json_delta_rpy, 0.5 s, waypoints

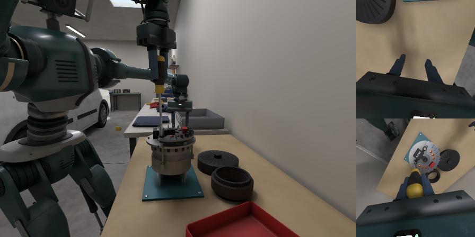R 420 -37 353, 3 2 -100, 37 93 3, 29. L 409 267 132, -1 0 -100, -100 -8 1, 52. Base. Camera 595 -518 327, -24 95 -19, 97 24 0

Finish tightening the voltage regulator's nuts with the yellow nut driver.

{"right": {"position": {"x": 1.9, "y": 1.6, "z": 0.0}, "rotation": {"roll": -0.5, "pitch": 0.8, "yaw": -12.5}, "grip": 0.00}, "left": {"position": {"x": -0.2, "y": -0.1, "z": 0.2}}}
